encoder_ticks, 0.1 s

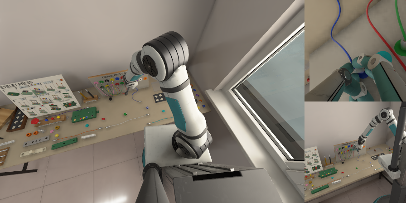R joints -36 32 113 -72 15 93, 581 309 138, 54 9 -84, 82 16 55, 35, tips 0 28 100, 7 -5 144, 16 19 146, -15 19 147, -8 -5 144. Torso joints 709. Base. Camera 0 181 837, 48 -4 -87, -8 -100 0
1635,2408,3339,1225,2217,3109,35,0,28,100,7,-5,144,16,19,146,-15,19,147,-8,-5,144,709,0,0,2048

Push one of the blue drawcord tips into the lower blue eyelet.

1642,2421,3312,1279,2215,3048,42,0,28,101,-10,3,130,14,26,147,-16,26,147,10,1,131,709,0,0,2048
